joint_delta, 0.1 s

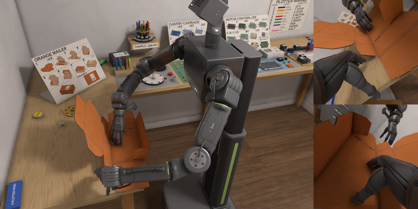R joints 48 33 -73 93 68 -49 -23, 472 -24 862, 1 1 -100, 27 96 2, 81, tips 12 -11 103, 18 91 103, 4 92 103, -10 93 100, -24 91 84. L joints 38 40 -36 66 92 -68 -87, 571 263 883, 21 -8 -97, -13 99 -11, 81, tips 13 11 103, 18 -86 105, 3 -90 105, -10 -90 102, -23 -88 86. Torso joints 799. Base. Camera 522 986 1769, -19 -80 -57, -98 22 1

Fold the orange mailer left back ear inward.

R498496496490499499497500t500503501i500498500m499499501r500500500l500500500 L469520498579481523566500t500500500i500498499m500501500r500499500l500499500 B500500500
